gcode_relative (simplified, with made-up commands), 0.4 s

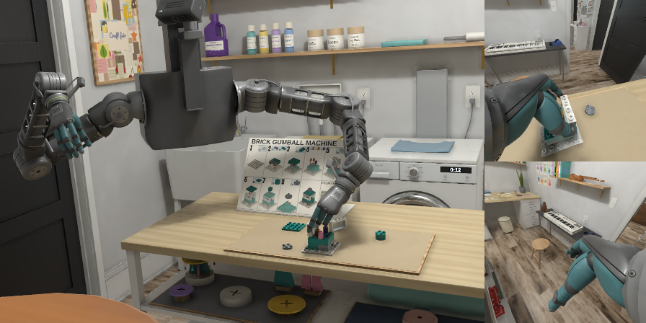R 380 -383 393, 11 41 -91, 97 -26 0, 96, tips 15 -12 123, 21 106 124, 4 106 125, -13 107 122. L 479 258 86, -36 -37 -86, -73 69 1, 39, tips 15 -10 125, 15 -83 125, 7 -45 63, -10 -43 56. Base. Camera 1935 -416 645, -93 29 -21, 31 95 -7

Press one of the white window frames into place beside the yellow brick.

T2 G91 G1 X-0.7 Y0.9 Z-1.9 A0.0 B0.0 C0.0 S24.1
T2 M100 (thumb) 1.3 0.1 0.1
